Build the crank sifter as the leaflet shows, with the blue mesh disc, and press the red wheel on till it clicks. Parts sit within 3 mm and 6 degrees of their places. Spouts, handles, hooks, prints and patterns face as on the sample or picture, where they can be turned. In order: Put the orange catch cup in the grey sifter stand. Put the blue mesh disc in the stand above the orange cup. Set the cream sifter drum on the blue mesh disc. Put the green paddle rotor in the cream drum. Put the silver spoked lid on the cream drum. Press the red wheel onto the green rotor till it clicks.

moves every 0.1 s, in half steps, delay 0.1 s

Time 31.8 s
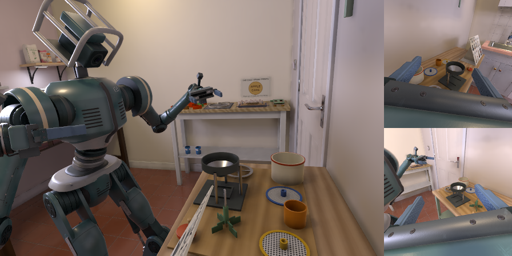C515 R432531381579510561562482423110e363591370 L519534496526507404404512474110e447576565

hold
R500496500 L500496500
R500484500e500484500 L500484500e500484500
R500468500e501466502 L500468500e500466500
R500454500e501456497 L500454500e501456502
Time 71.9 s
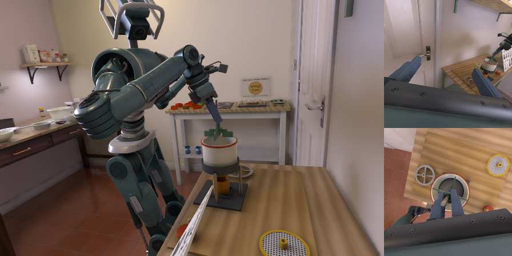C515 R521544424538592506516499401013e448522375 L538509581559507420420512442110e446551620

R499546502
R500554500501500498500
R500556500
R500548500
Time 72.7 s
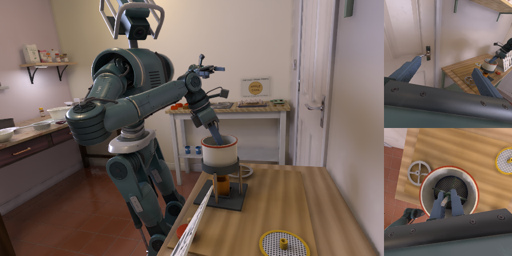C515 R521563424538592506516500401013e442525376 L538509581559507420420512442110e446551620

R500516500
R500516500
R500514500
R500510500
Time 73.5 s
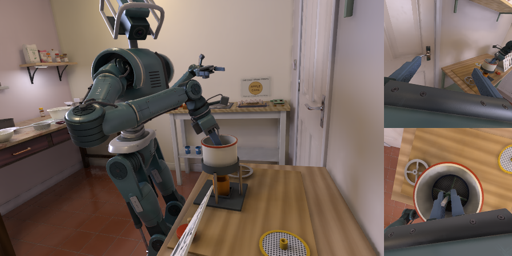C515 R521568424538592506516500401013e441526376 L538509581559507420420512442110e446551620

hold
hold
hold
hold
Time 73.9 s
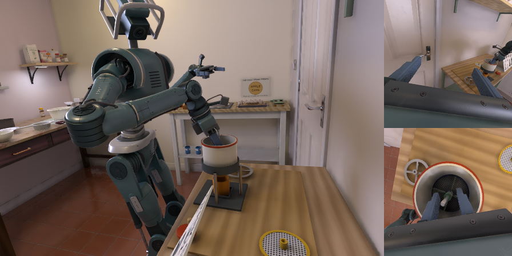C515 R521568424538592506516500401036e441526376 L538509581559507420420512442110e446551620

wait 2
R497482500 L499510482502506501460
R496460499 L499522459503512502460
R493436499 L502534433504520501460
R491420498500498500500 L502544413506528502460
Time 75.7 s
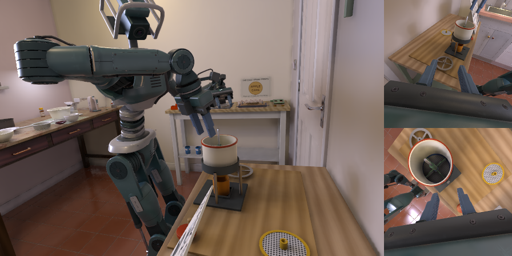C515 R509548404524596517567497425044e425490373 L539550512502542409400509502046e485549615

R482524461493464505500 L508568412530508503500
R481526462493464505500 L509570413530506503500
R484526462495464503500 L508570415532506502500
R484530462496464505500 L509572418534504502500
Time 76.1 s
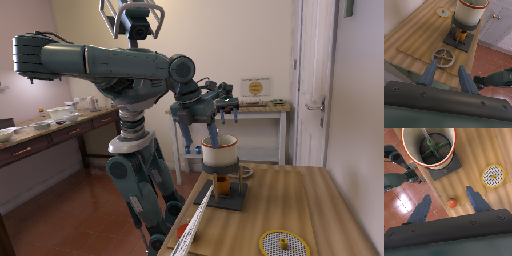C515 R505553395515597519584497446078e424487373 L541566493495561421401505510046e500553598

R484532462495464506500 L509572418534502502500
R484534465493464505500 L507572419534500502500
R486532466495466503500 L508568425534500499500
R486528469495470503500 L507564429531500499500
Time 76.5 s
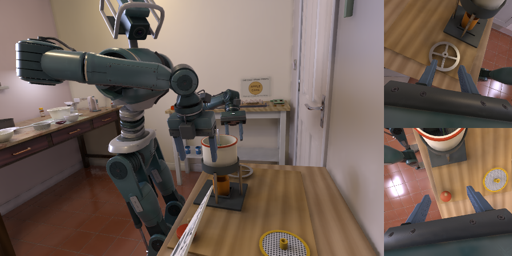C515 R502560388506598519596499471078e425490373 L542581475493579440401501513046e511554576

R490522477495478503500 L505550445526500500500
R494516485498484503500 L504532465517500498500
R498506493 L502514484508498499500
hold
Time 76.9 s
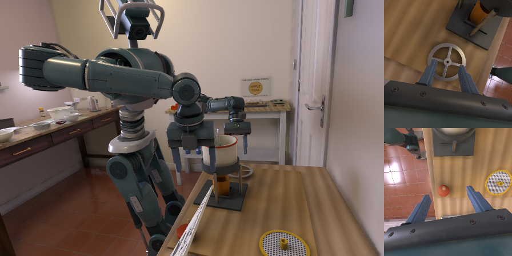C515 R500565383501598517599501486078e426493372 L543591465493588454401500514046e515551559

hold
R500500500
L500504500
L497520498498502499500
L495538496
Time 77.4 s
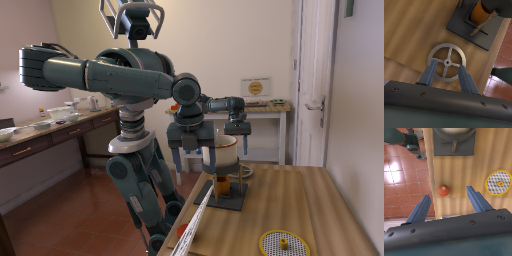C515 R500565383501599517599501486078e426493372 L543591465494589454401500513046e515551558

L495550493497502500500
L495552491
L496546492498500499500
L498536493
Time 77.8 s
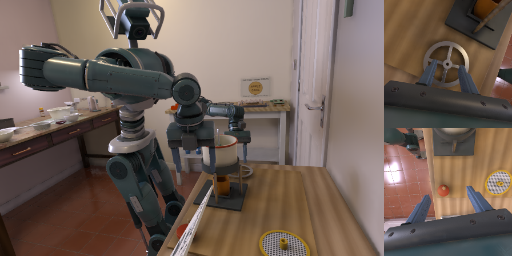C515 R500565383501599517599501486078e426493372 L542601463493588453401500515046e512554556

L498520496
L500506497
hold
L500500500500500500460
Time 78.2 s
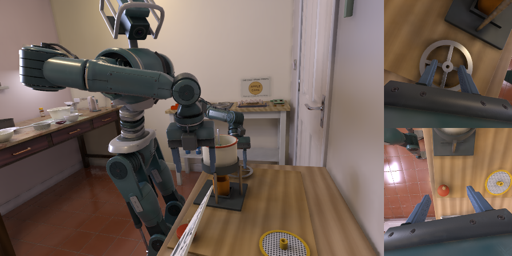C515 R500565383501599517599501486078e426493372 L542606462494588453401501514046e510556555

L500500500500500500460
L500500500500500500460
L500500500500500500465
hold
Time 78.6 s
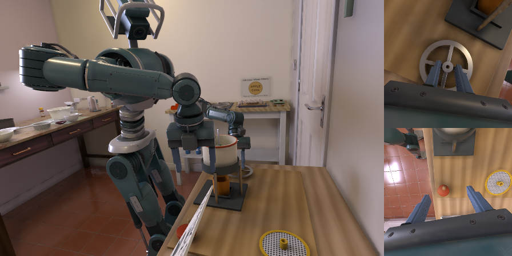C515 R500565383501599517599501486078e426493372 L542606462494588453401501514026e510556555

hold
hold
hold
L500482500
L500460500e514488508
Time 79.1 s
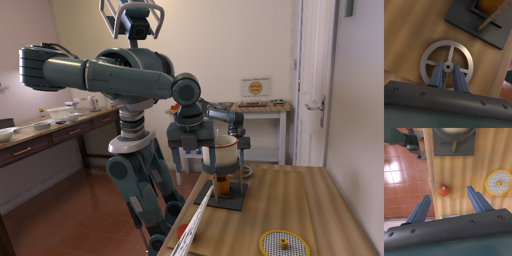C515 R500565383501599517599501486078e426493372 L542606462494588453401501514021e510556555

L496432499500502500500e521480509
L488412499500504500500e523476506
L487400497500506500500e524472501
L485398496500508500500e527470495
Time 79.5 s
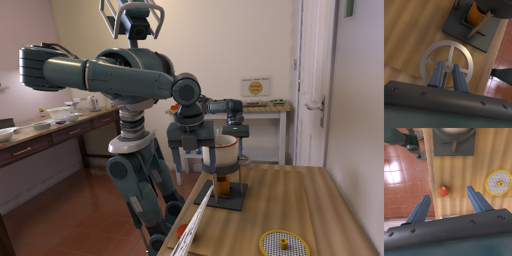C515 R500565383501599517599501486078e426493372 L540590462493588453401501516021e514552557

L485398490500508500500e525468487
L483398486500506500500e526464480
L480400480500506500500e525460471
L479402471499506502500e522456462
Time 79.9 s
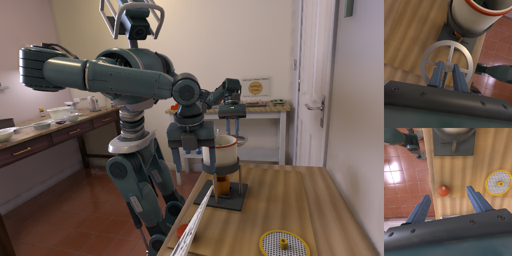C515 R500565383501599517599501486078e426493372 L537568460491588453402501521021e520545554

L478408460499506502500
L477414449500508500500
L472426435500508500500
L470438425500506500500
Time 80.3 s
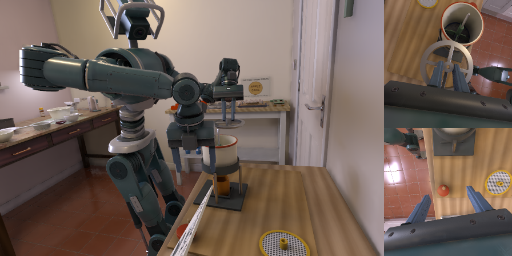C515 R500565383501599517599501486078e426493372 L532548450488588454404501527021e524535544

L464454416500506500500
L462468412498506499500
L462486419498506499500
L468500434
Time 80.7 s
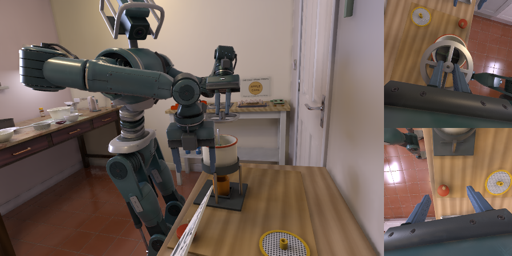C515 R500565383501599517599501486078e426493372 L524540432486588455405500531021e521525526

L479512458498504499500
L490518480
L496514492
L498504499
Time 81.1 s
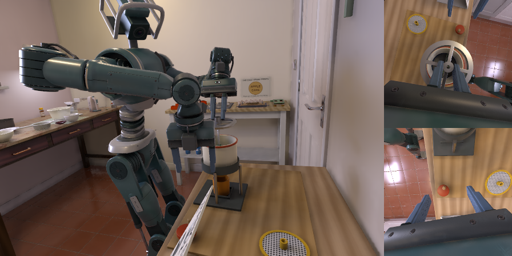C515 R500565383501599517599501486078e426493372 L520542424485588455406501534021e517522518

hold
hold
L502510501
L500518500500500503500
L500520500
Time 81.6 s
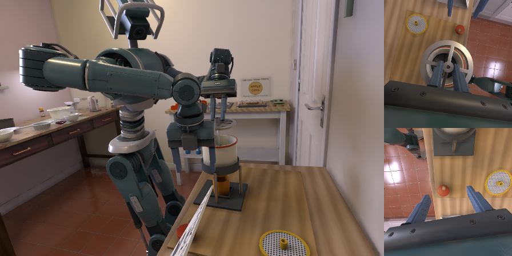C515 R500565383501599517599501486078e426493372 L520543424485588455406501534021e516523518

L500518500
L499520502
L499518502e502506507
L500518500
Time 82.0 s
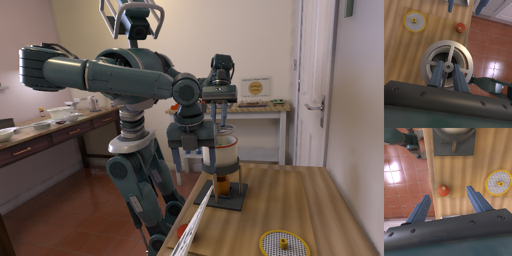C515 R500565383501599517599501486078e426493372 L519548424484588455406500534021e516526518

L500516500
hold
hold
hold
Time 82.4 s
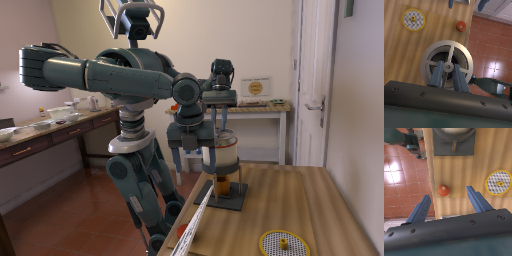C515 R500565383501599517599501486078e426493372 L519551424484588455406500534021e516527519

L502512501
L502524501
L500526500
L500522500
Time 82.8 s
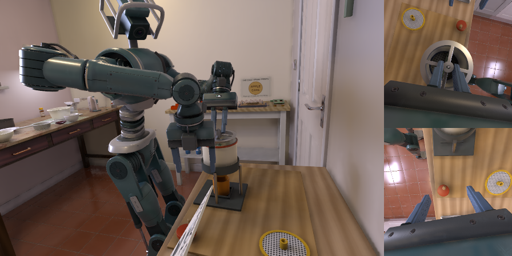C515 R500565383501599517599501486078e426493372 L520554424484588455406500534021e516528520

hold
L500504500
hold
hold
L500502500500500500519
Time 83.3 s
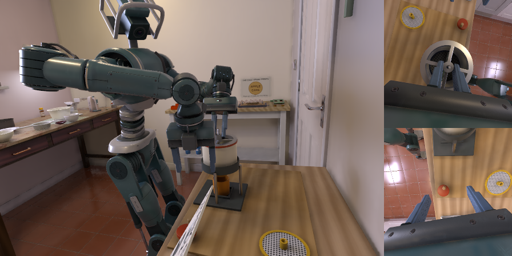C515 R500565383501599517599501486078e426493372 L520557424485588455406501533021e515530520

hold
hold
hold
hold
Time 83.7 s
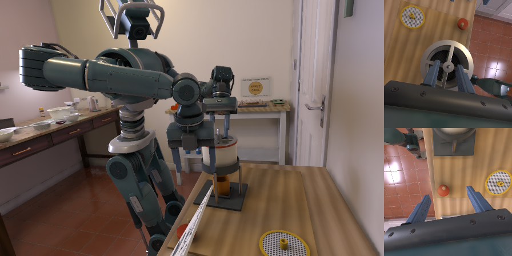C515 R500565383501599517599501486078e426493372 L520557424485588455406501533040e515530520

hold
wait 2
R498508499500494500500 L500482503
R495516496500486500500 L502462507
R492528494500476500500 L505446514
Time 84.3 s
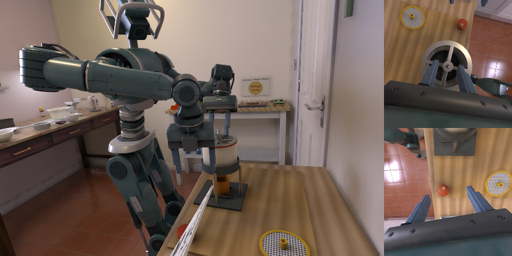C515 R500566383501598517599501489078e426493372 L520554425484588455406501533040e515530520

R489536491500468500500 L507440526
R486540492500464500500 L515456550
R486542492500464500500 L522480573e530512559
R489542491500464500500 L527498589e531522577
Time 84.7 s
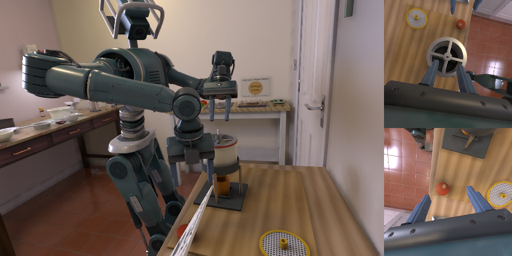C515 R497574381496598517599501513078e427496372 L522544433485588455406501533040e519527524

R488542493500464500500 L529504596
R485542490498462499500 L528506598
R486542489500462500500 L528508598
R487542490500464500500 L528508598
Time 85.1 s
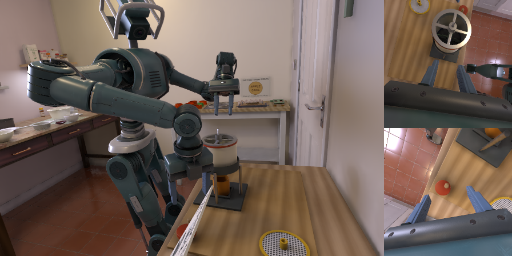C515 R494583379492598516592501540078e428501372 L528545453485588454406501533040e524532541

R489544491500464500500 L527508595
R487540490499464502500 L525506591
R489536491499468502500 L524506583
R492528494498476499500 L519504563
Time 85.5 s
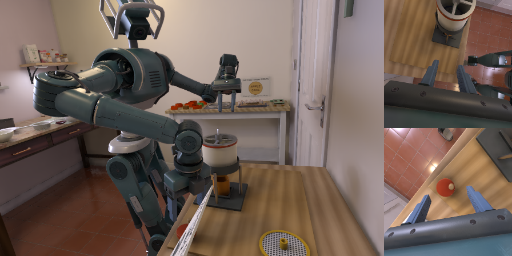C515 R491592377487598514577501563078e430507372 L534546474484588454406501533040e525537559

R494520495498484499500 L512502540
R495510496500492500500 L505502519
hold
hold
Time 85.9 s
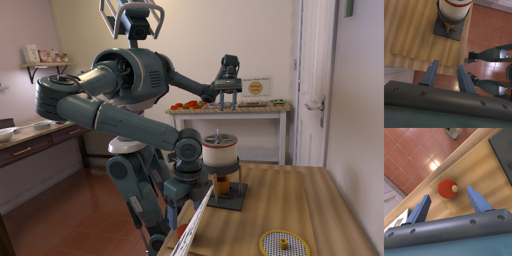C515 R490595376486598512570501571078e430509372 L536547481484588455406500533040e524538567

hold
R502516501
R499536502
R499546502
R499546502
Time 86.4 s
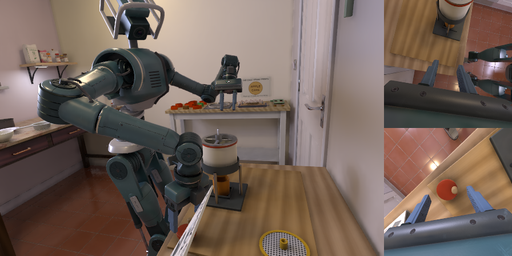C515 R490599376486598512571501571078e430512372 L536547481484588455406500533040e524538567

R499540502
R499534502
R499520502
hold
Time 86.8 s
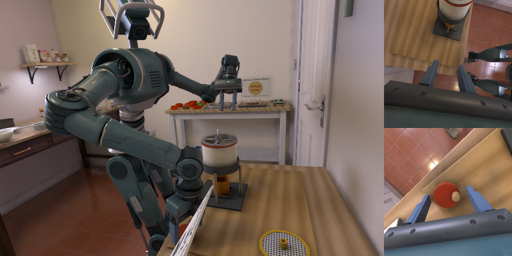C515 R490608377486598512571501571078e432518374 L536547481484588455406500533040e524538567

hold
R500498500500500500460
R500500500500500500460
R500500500500500500460
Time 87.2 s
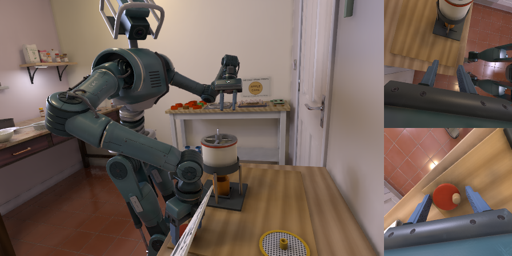C515 R490609377486598512571501571069e432518374 L536547481484588455406500533040e524538567

R500500500500500500460
R500500500500500500460
R500500500500500500490
R500500500500500500490
R500500500500500500490
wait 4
R500480500
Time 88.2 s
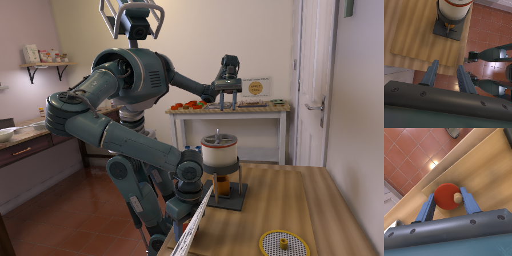C515 R490609377486598512571501571052e432518374 L536547481484588455406500533040e524538567

R500460500
R500450503500506500500
R501452508500512500500
R505458514500522500500
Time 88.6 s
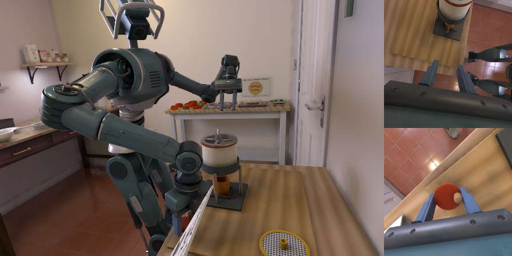C515 R490602377486598512572501570052e431513373 L536547481484588455406500533040e524538567

R508466519500532500500
R510468520500536500500
R510468520500538500500
R511466521502538501500
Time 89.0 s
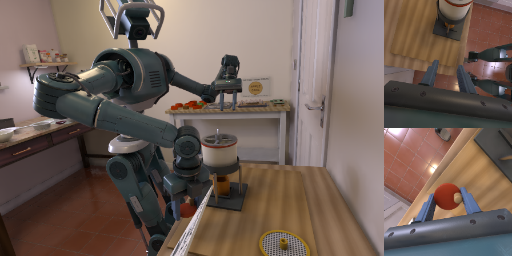C515 R491594381489598514585502553052e429507372 L536547481484588455406500533040e524538567

R511466521502538501500
R511466521500538500500
R510468523500538500500
R511468521500538500500
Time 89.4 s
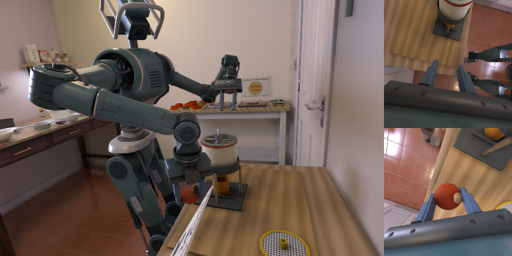C515 R494586385493598516596502526052e428502372 L536547481484588455406500533040e524538567

R511468521500538500500
R512466520500536500500
R512466520501536498500
R512466520501538498500
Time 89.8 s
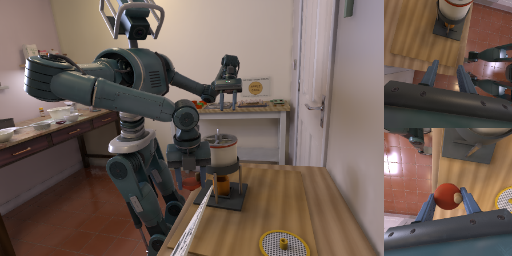C515 R496579390498599517600502498052e427498372 L536547481484588455406500533040e524538567

R513468523500538500500
R513468523500538500500
R512468520500538500500
R512468520500538500500
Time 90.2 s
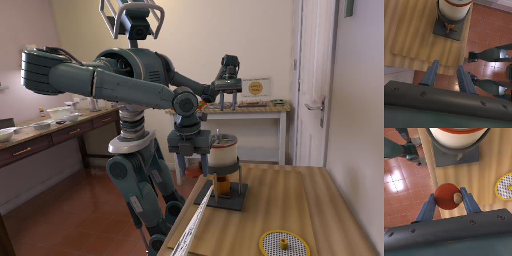C515 R499572395504599516595501470052e427495372 L536547481484588455406500533040e524538567

R514468521500538500500
R514468521500538500500
R514468521500536500500
R514468521500536500500
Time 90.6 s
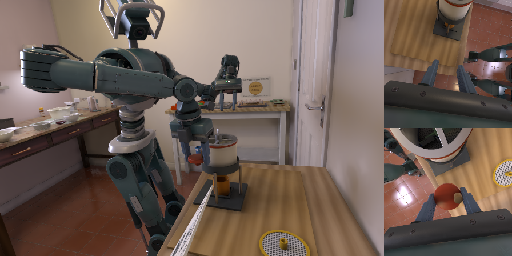C515 R502565399508599514583501444052e426494372 L536547481484588455406500533040e524538567

R515468520500538500500
R514470521500538500500
R514472521500538500500
R516472522500538500500
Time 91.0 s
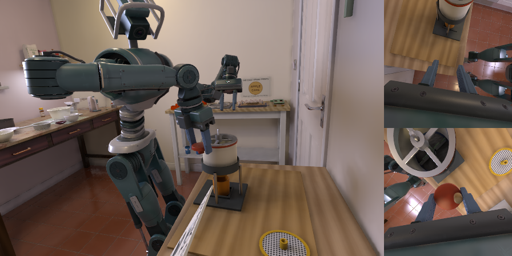C515 R505558403512599510564500423052e428499372 L536547481484588455406500533040e524538567

R517472521500538500500
R517474521500538500500
R516474522500538500500
R517476524500538500500
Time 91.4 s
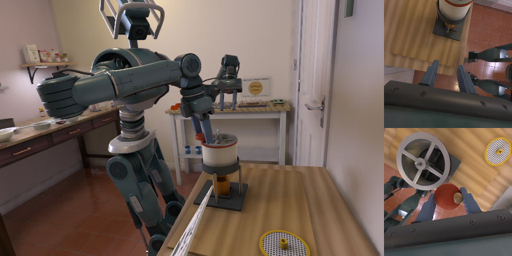C515 R509552408515599506539500408052e434510372 L536547481484588455406500533040e524538567

R517478524500538500500
R519480525500536500500e551528509
R517482526500536500500e549510508
R519482525500538500500e548500507
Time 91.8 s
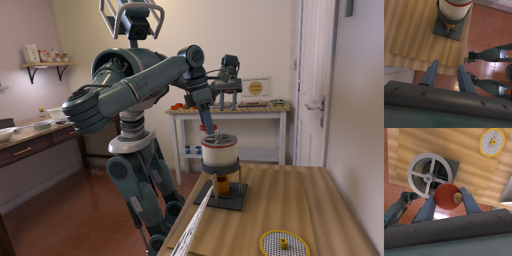C515 R512547413516599501512499401052e445519374 L536547481484588455406500533040e524538567

R520484526500538500500e551490507 L500500500
R521488529500538500500e551486507
R521490529500538500500e548490510
R519496525501536498500e540492511
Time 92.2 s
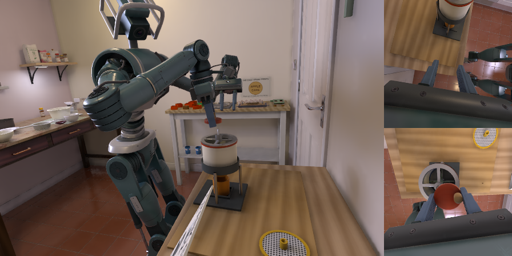C515 R517544419516599496483498401052e456517375 L536547481484588455406500533040e524538567

R517504521501532498500e531492509
R510510513500526500500e519488502
R505512504500518500500e506490499
R500508500
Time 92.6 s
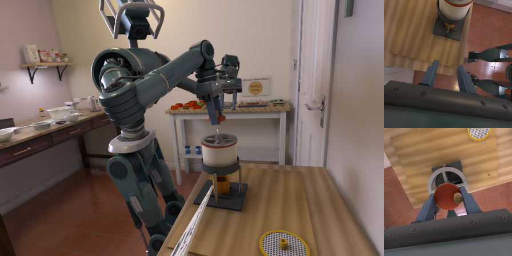C515 R520544424515599492460498408052e463515377 L537547481484588455406500533040e524538567

hold
hold
R500500500500500500500
hold
R500508503
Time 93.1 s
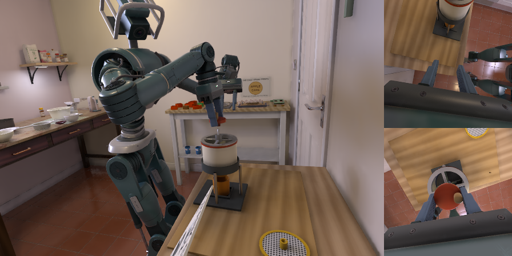C515 R520545424515599492457499410052e463515377 L537547481484588455406500533040e524538567

R499516504500500497500
R500520503
R500518500
R500518500
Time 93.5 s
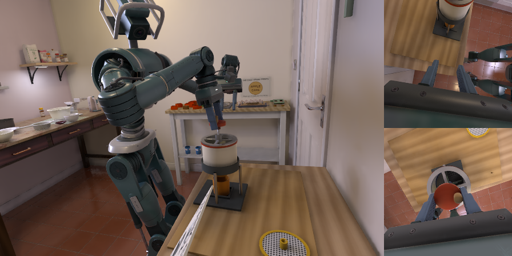C515 R520549424516598491457499410052e462516377 L536547481484588455406500533040e524538567

R500516500
R500510500
hold
hold
